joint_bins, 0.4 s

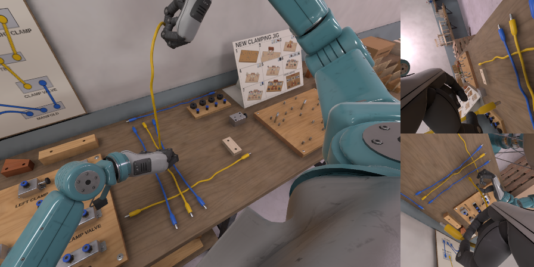R joints 79 68 -36 107 97 -85 -131, 516 -333 437, 94 16 -31, -35 51 -79, 0, tips 18 37 107, 20 52 108, 7 45 62. L joints 47 -1 -59 86 65 -48 -101, 435 -215 155, 59 -61 -52, 72 70 0, 13, tips 18 -27 107, 18 -67 108, 6 -44 74. Torso joints 346. Base. Head -45 46. Camera 113 -57 583, 50 -49 -72, -70 -71 0

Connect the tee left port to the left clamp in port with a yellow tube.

128 128 128 128 128 128 128 1 128 128 128 128 128 128 128 128 128 127 127 129 124 130 132 123 34 128 128 128 128 128 128 128 128 128 128 128 128 128 128 128
